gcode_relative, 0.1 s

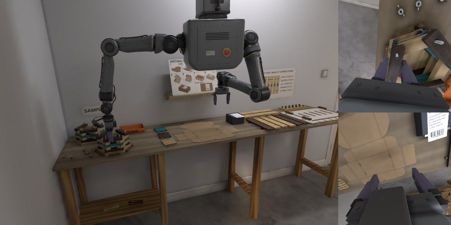R 263 -184 230, 0 0 -100, 0 -100 0, 94. L 57 655 106, 0 0 -100, 99 11 0, 36. Base. Camera -1219 447 620, 95 -14 -28, -15 -99 -5

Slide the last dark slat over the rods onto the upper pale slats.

T2 G91 G1 X0.0 Y0.0 Z0.0 A0.0 B0.0 C0.0 S42.0
